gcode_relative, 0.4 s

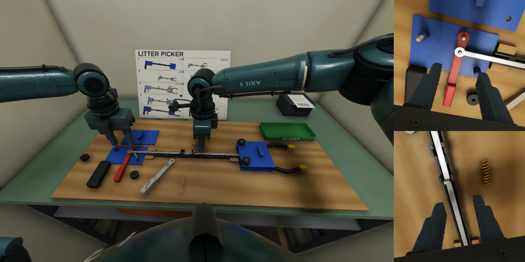R 447 1 74, 0 -1 -100, 100 1 0, 35. L 423 257 91, 0 0 -100, 0 -100 0, 44. Base. Head 2 43. Camera 111 3 441, 73 3 -68, 4 -100 0

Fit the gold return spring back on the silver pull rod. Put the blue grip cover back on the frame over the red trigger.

T1 G91 G1 X36.1 Y17.1 Z-15.4 A0.1 B0.0 C-0.6 S34.8
T2 G91 G1 X77.9 Y-6.5 Z-4.3 A-0.5 B-0.2 C0.5 S37.7
